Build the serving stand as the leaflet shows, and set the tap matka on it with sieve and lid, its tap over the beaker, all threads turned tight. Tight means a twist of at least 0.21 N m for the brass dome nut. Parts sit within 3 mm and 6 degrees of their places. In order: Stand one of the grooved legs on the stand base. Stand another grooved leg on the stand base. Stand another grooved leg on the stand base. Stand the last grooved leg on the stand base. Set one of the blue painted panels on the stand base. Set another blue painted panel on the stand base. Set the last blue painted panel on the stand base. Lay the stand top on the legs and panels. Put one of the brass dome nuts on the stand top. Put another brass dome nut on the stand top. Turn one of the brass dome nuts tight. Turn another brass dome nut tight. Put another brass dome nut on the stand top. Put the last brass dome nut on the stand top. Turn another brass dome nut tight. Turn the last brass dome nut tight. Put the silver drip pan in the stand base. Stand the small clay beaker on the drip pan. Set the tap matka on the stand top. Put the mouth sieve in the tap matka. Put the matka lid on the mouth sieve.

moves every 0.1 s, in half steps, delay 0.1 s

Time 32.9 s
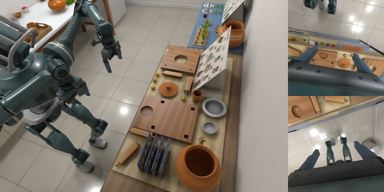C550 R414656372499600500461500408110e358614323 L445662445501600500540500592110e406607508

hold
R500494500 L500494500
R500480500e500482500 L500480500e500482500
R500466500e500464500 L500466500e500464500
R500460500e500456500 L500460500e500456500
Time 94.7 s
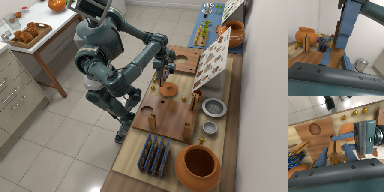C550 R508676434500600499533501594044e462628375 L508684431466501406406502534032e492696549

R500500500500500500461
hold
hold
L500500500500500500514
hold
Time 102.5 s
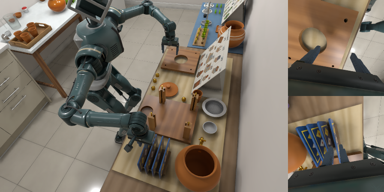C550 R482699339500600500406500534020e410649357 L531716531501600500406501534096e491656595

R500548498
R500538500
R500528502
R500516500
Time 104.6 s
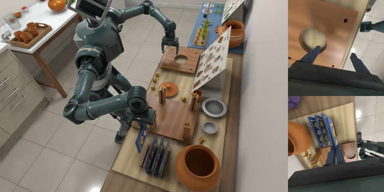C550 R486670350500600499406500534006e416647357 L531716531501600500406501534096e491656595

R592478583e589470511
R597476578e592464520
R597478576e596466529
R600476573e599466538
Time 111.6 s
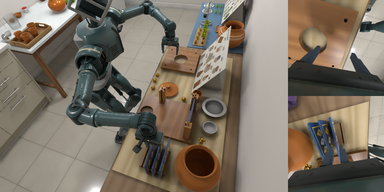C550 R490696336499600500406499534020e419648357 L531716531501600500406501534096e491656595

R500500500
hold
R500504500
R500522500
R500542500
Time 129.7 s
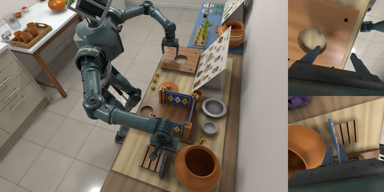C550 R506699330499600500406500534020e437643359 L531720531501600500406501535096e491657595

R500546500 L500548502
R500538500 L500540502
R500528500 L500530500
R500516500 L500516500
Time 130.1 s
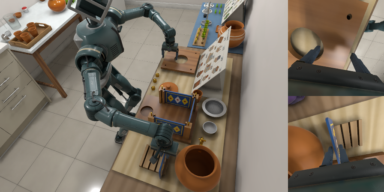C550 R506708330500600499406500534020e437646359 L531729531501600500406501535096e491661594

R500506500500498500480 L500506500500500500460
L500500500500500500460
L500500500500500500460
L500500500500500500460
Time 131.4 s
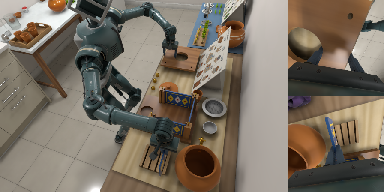C550 R507694330500600499406500533005e437643359 L531722531499600501406499535074e491659594

R529400530e537458517 L502480500
R543418551 L502490498
R541444581
R528466605
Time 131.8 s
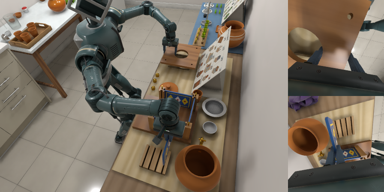C550 R512672337499600499406500534005e444634363 L531718532499600501406499535074e491657595

R512476616
R501476618 L500496498497500493500
R493476619
R487476618502502500500
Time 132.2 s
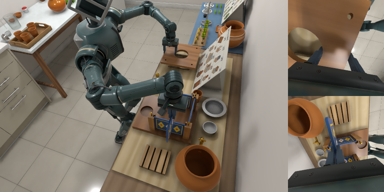C550 R516666360500600498406500534005e444632364 L531718531500600500406500535074e491657595

R483476617e501486504
R475478617e503480507
R456480610
R441488594 L500494500
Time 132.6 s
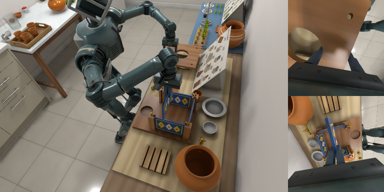C550 R513660386500600498406500534005e445629365 L531718531500600500406500535074e491657595

R442520566
R454554538
R474564517
R491550504
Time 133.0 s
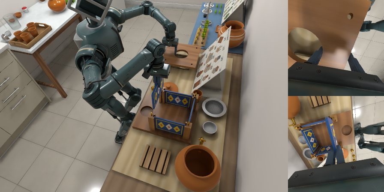C550 R502664401500600498406500534005e441631363 L531718531500600500406500535074e491657595

R498528502502500500500
hold
hold
hold
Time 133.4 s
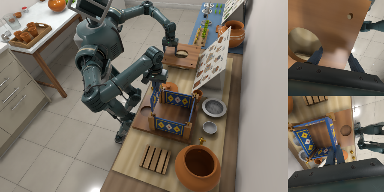C550 R501671401499600499406500534005e440633362 L531718531500600500406500535074e491657595

hold
hold
L502496498
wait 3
R498500498
R498504498
R498514498
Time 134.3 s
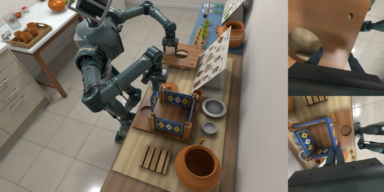C550 R501671401499600499406500534005e439633361 L531718531500600500406500535074e491657595

R498522500 L502494500
R500528500
R500534500
R500550500e494510497
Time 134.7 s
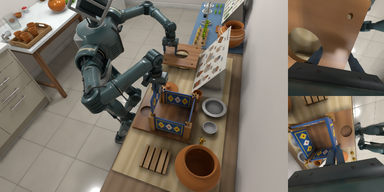C550 R501676401499600499406500534005e439635361 L531718531500600500406500535074e491657595

R500564500e494510497
R500572500
R498574500
R498572500
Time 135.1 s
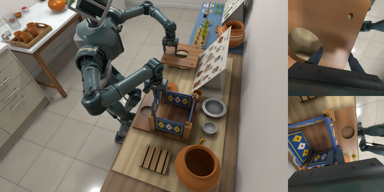C550 R501689401499600499406500534005e438638360 L531718531500600500406500535074e491657595

R500566500
R500550500
R500534500
R498518500
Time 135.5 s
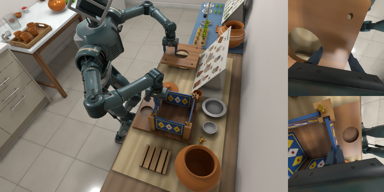C550 R501703401499600500406499534005e438642360 L531718531500600500406500535074e491657595

hold
hold
hold
R498502500
R498502500502500500514
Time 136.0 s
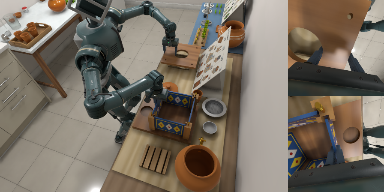C550 R501704401500600499406500534006e438642360 L531718531500600500406500535074e491657595

R500500500
hold
hold
R498496500
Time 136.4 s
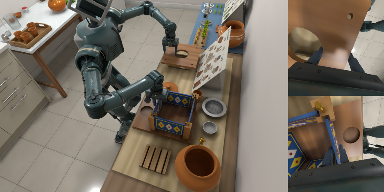C550 R501705401500600500406500534020e438643360 L531718531500600500406500535074e491657595

R498476500
R498452500
R502424502498496500500 L500496500
R511408508498492500500e515466509
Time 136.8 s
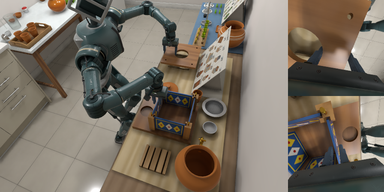C550 R501698401500600500406500534020e438642360 L531718531500600500406500535074e491657595

R541424528496480499500
R574456551494470499524
R596482564494462499500
R601494567492460498500
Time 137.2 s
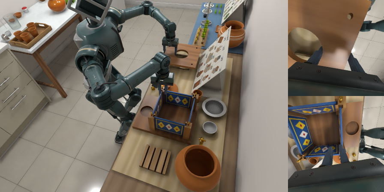C550 R512684409500600497402501517024e448634365 L531718531500600500406500535074e491657595

R599500568492458498500
R599506568492456498500
R592524561492456498500e578498578
R579548552492458498500
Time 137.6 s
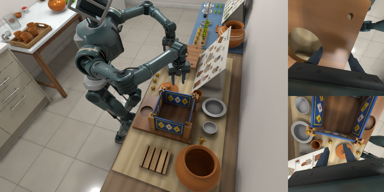C550 R533685423502600492401501486044e470631380 L531718531500600500406500535074e491657595

R553582533492462498500
R528608514492466498500
R512614502494478499500
R502602500498490498500
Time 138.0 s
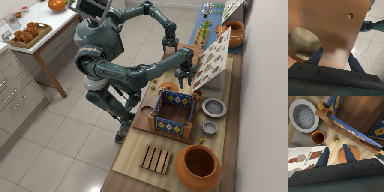C550 R543703429505599487408499460044e481637391 L531718531500600500406500535074e491657595

R500578500
R498554498
R500526500500500500500
hold
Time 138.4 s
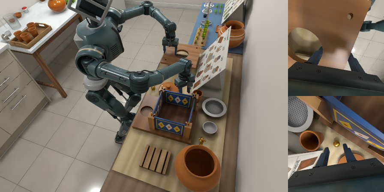C550 R543719430506599487409499458044e482645392 L531718531500600500406500535074e491657595

hold
R498498498
R498502498
R500522500
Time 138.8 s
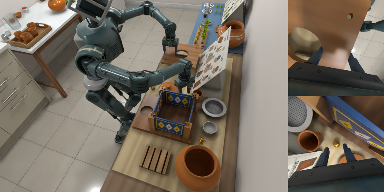C550 R543719430506599487410499457044e483645392 L531718531500600500406500535074e491657595

R500542500
R498548500
R498546500
R498538500
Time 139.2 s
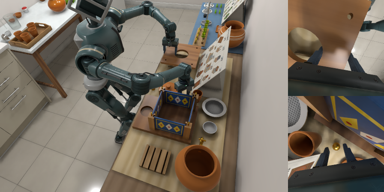C550 R543727430505599487409499457044e483649393 L531718531500600500406500535074e491657595

R500528500
R498516500
R498504500500500498460
R500498500500500498460
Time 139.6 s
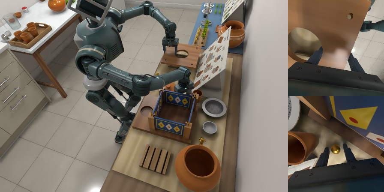C550 R543733429506599487410499457044e484652394 L531718531500600500406500535074e491657595

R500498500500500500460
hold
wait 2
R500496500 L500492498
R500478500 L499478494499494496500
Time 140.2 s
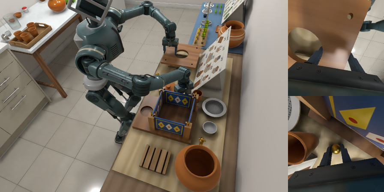C550 R543732429506599487410500457027e483652394 L531718531500600500406500535074e491657595

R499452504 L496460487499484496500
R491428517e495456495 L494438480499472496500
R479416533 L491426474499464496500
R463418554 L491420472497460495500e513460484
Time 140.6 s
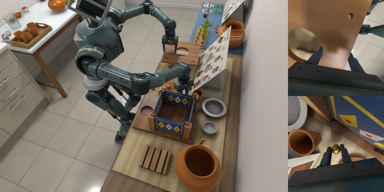C550 R543723431506599487410500457028e483647393 L530711529500600500403500523074e492655594

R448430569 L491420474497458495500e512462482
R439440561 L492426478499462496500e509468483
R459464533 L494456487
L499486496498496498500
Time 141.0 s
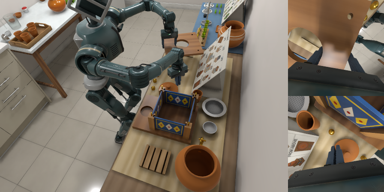C550 R533707444506599487410500457000e483638394 L528695523501600500400501492074e495647591

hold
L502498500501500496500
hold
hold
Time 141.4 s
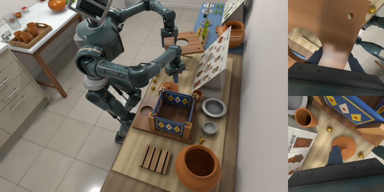C550 R531706445506599487409500458000e482637393 L528693523501600499400501490074e495647591

R510510490502484502540 L500496500
R521522478503464507540
R527530469506448509540
R529532467508438510537
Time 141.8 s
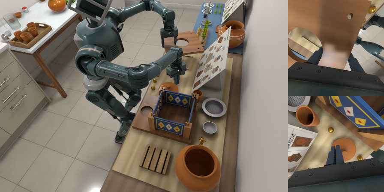C550 R533708442505599488416498446007e482639393 L527693523501600499400501491074e495647591

R531534467508434510500
R530532469509434508500
R526528472507446505500
R519522475506460503500
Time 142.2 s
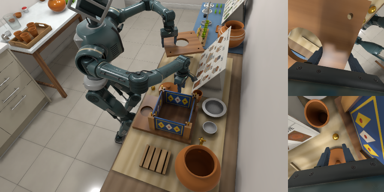C550 R540716436501600497449498414043e482645391 L528693523501600499400501491074e495647591

R511512488504478501500
hold
R500500500
hold
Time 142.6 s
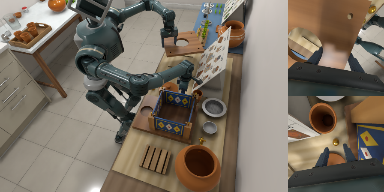C550 R542719432500600500466500406044e482648391 L528693523501600499400501491074e495647591

R498504500
R500522500
R500540500
R500550500
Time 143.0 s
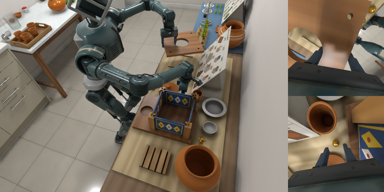C550 R542722432500600500466500406044e482649391 L527693523501600499400501491074e495647591

R500546500
R500538500
R500530500
R498516498
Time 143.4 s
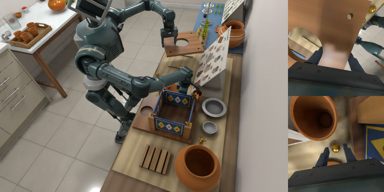C550 R543731433500600500466500406044e483654393 L528693523501600499400501491074e495647591

R498504498500500500460
R500500500500500500460
R500500500500500500460
hold
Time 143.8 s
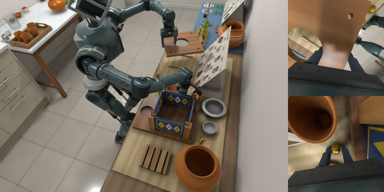C550 R543733432500600500466500406028e483655393 L528693523501600499400501491074e495647591

hold
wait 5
R500494500 L500492500501498496500
R500476500 L497478493501492496500
R497454504 L496462487501484496500
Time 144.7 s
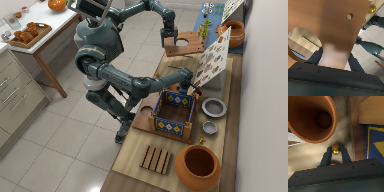C550 R543733432500600500466499406027e483655393 L527693523501600499401501490074e495647591

R491430517e499458494 L494456487501482496500
R481414533 L496460489501486496500
R463416554 L497474493501492496500
R446428567
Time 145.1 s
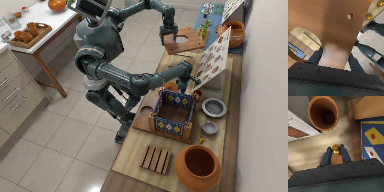C550 R541719436500600500466500406027e482647392 L526686520501600500402501478074e496643588

R430432564
R417430549
R409428529
R406430514e467458469
